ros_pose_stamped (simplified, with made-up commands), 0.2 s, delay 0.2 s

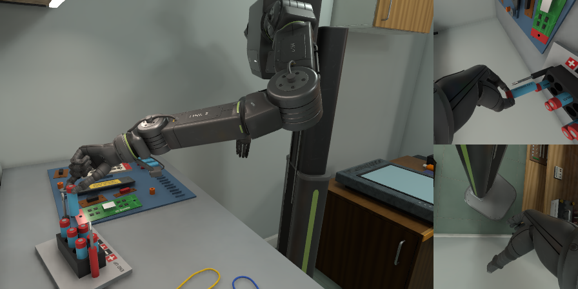R 87 -249 864, -5 -60 -80, 10 79 -60, 81, tips 13 -10 103, 18 89 104, 3 90 105, -11 90 102, -24 88 86. L 554 461 1007, 54 67 -51, -78 63 1, 6, tips 12 -26 104, 13 -52 105, 5 -38 52, -8 -36 47, -18 -35 43. Base. Camera 298 1018 1285, -6 -95 -31, -100 5 3
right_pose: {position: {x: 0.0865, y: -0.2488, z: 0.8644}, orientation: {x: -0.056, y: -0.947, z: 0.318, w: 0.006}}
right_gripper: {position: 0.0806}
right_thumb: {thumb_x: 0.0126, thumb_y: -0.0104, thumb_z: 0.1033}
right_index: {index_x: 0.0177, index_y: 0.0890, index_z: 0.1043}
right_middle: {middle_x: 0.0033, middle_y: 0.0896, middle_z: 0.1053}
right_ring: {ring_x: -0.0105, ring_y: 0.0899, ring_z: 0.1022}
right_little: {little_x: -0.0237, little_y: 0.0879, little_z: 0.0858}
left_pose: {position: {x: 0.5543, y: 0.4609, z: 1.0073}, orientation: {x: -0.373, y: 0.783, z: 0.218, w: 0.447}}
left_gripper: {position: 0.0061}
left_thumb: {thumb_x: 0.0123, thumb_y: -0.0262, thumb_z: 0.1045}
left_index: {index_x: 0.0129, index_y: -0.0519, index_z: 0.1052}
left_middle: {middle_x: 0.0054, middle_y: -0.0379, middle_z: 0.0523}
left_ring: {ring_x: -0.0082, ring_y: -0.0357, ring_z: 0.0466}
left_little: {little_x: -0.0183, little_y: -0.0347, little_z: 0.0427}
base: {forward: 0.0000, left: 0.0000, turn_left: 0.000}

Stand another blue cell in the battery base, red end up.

right_pose: {position: {x: 0.0866, y: -0.2489, z: 0.8643}, orientation: {x: -0.056, y: -0.947, z: 0.318, w: 0.006}}
right_thumb: {thumb_x: 0.0125, thumb_y: -0.0103, thumb_z: 0.1033}
left_pose: {position: {x: 0.5531, y: 0.4611, z: 0.9817}, orientation: {x: -0.377, y: 0.783, z: 0.210, w: 0.448}}
left_gripper: {position: 0.0000}
left_thumb: {thumb_x: 0.0143, thumb_y: -0.0402, thumb_z: 0.0995}
left_index: {index_x: 0.0149, index_y: -0.0398, index_z: 0.1011}
left_middle: {middle_x: 0.0054, middle_y: -0.0379, middle_z: 0.0522}
left_ring: {ring_x: -0.0083, ring_y: -0.0359, ring_z: 0.0463}
left_little: {little_x: -0.0180, little_y: -0.0347, little_z: 0.0427}
base: {forward: 0.0001, left: 0.0000, turn_left: 0.000}
